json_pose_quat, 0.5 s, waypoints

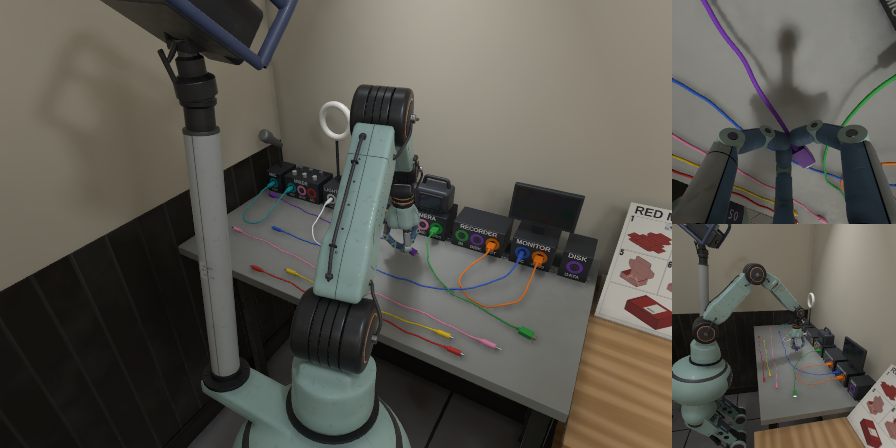R 487 107 51, -1 -4 -100, 19 -98 3, 1, tips 0 -1 131, 12 9 131, -9 5 130. Base. Camera -437 -279 786, 70 46 -54, 52 -85 -4
{"arm": {"position": [0.487, 0.107, 0.051], "rotation": [0.017, 0.995, 0.094, -0.007], "gripper": 0.001, "thumb": [0.000, -0.001, 0.131], "index": [0.012, 0.009, 0.131], "middle": [-0.009, 0.005, 0.130]}, "base": [0.000, 0.000, 0.000]}

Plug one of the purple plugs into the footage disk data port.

{"arm": {"position": [0.487, 0.107, 0.089], "rotation": [0.015, 0.995, 0.094, -0.011], "gripper": 0.000, "thumb": [0.000, 0.009, 0.123], "index": [-0.003, -0.002, 0.120], "middle": [0.002, -0.002, 0.121]}}
